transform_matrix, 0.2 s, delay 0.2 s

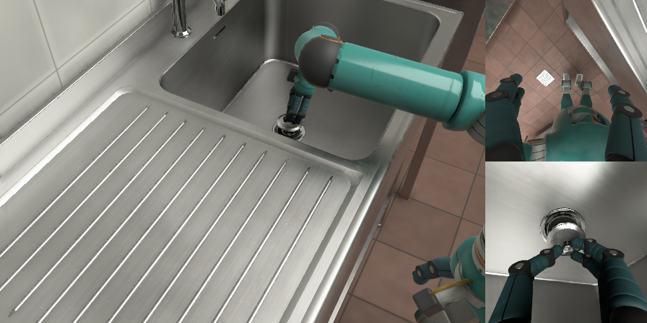R 326 -650 58, 29 2 -96, 26 96 10, 11, tips 0 -14 144, 12 15 146, -12 14 146. L 439 124 450, 0 0 -100, 0 -100 0, 126, tips 0 75 145, 12 -74 147, -12 -74 147. Camera 734 297 1007, -19 -64 -74, -96 28 0
right matrix: -0.920 0.262 0.292 0.326 0.280 0.960 0.020 -0.650 -0.275 0.100 -0.956 0.058; gripper: 0.011; thumb: 0.000 -0.014 0.144; index: 0.012 0.015 0.146; middle: -0.012 0.014 0.146
left matrix: 1.000 0.000 0.000 0.439 0.000 -1.000 -0.001 0.124 0.000 0.001 -1.000 0.450; gripper: 0.126; thumb: 0.000 0.075 0.145; index: 0.012 -0.074 0.147; middle: -0.012 -0.074 0.147

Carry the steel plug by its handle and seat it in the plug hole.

right matrix: -0.919 0.263 0.293 0.323 0.280 0.960 0.018 -0.652 -0.276 0.099 -0.956 0.033; gripper: 0.000; thumb: 0.000 -0.005 0.141; index: 0.012 0.007 0.143; middle: -0.012 0.007 0.144
left matrix: 1.000 0.000 0.000 0.439 0.000 -1.000 0.000 0.124 0.000 0.000 -1.000 0.450
